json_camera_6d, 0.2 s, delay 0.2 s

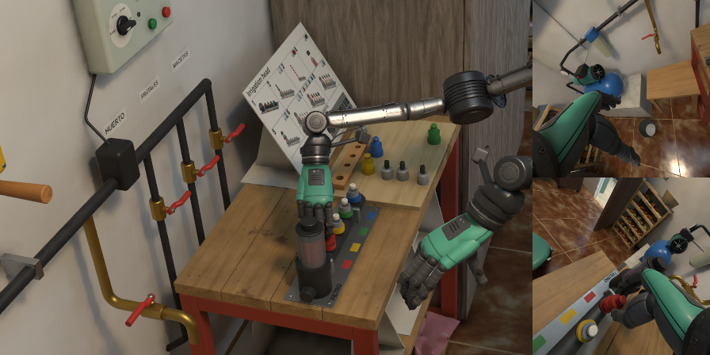R 127 106 1871, 8 84 54, -7 54 -84, 25, tips 15 26 125, 24 67 125, 7 65 126, -10 40 66, -21 39 59. L 276 167 1345, 12 84 54, 98 -18 7, 96, tips 15 12 123, 21 -106 124, 4 -106 125, -13 -107 122, -28 -104 102. Base. Camera 1970, -11 -83 -54
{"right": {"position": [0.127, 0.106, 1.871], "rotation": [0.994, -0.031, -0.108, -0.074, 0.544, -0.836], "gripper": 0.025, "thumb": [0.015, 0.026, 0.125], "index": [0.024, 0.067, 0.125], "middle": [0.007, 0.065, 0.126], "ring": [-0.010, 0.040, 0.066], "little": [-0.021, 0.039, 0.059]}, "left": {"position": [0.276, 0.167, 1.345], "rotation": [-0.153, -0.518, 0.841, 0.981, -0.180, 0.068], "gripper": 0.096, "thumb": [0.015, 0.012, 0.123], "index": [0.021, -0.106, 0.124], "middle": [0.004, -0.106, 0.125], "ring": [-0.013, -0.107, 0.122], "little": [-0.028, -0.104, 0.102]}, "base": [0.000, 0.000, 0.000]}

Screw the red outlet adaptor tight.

{"right": {"position": [0.128, 0.106, 1.872], "rotation": [0.666, 0.351, -0.659, -0.741, 0.413, -0.529], "gripper": 0.006, "thumb": [0.017, 0.046, 0.119], "index": [0.022, 0.055, 0.122], "middle": [0.006, 0.057, 0.123], "ring": [-0.010, 0.040, 0.061], "little": [-0.020, 0.039, 0.056]}, "left": {"position": [0.276, 0.167, 1.345], "rotation": [-0.153, -0.518, 0.842, 0.981, -0.180, 0.068], "gripper": 0.096, "thumb": [0.015, 0.012, 0.123], "index": [0.021, -0.106, 0.124], "middle": [0.004, -0.106, 0.125], "ring": [-0.013, -0.107, 0.122], "little": [-0.028, -0.104, 0.102]}, "base": [0.000, 0.000, 0.000]}
